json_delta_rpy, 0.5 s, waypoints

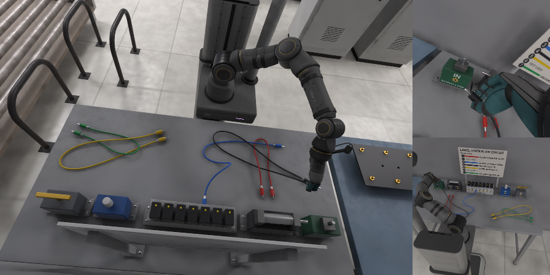R 525 335 136, 8 22 -97, 93 -36 0, 11, tips 13 28 104, 19 51 105, 5 51 105. Base. Camera 804 -96 825, -52 6 -85, -7 99 11

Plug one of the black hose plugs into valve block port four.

{"arm": {"position": {"x": 20.2, "y": -61.7, "z": 108.1}, "rotation": {"roll": 10.2, "pitch": -4.1, "yaw": -1.5}, "grip": 0.00, "thumb": {"thumb_x": 1.9, "thumb_y": 18.3, "thumb_z": -6.8}, "index": {"index_x": -1.3, "index_y": -9.3, "index_z": -3.2}, "middle": {"middle_x": -0.2, "middle_y": -7.8, "middle_z": -3.6}}, "base": {"forward": 0.0, "left": -0.1, "turn_left": 0.0}}
